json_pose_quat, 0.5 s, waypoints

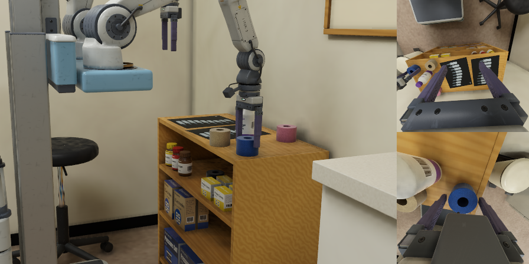R 708 -122 242, 0 0 -100, 14 -99 0, 80. L 584 242 507, 0 0 -100, 0 100 0, 80. Camera 3 -1406 580, 38 90 -21, 92 -39 1
{"right": {"position": [0.708, -0.122, 0.242], "rotation": [0.001, -0.998, -0.070, 0.001], "gripper": 0.080}, "left": {"position": [0.584, 0.242, 0.507], "rotation": [0.000, 0.000, 1.000, 0.001], "gripper": 0.080}}

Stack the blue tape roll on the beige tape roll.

{"right": {"position": [0.708, -0.122, 0.227], "rotation": [-0.002, -0.998, -0.067, 0.001]}}
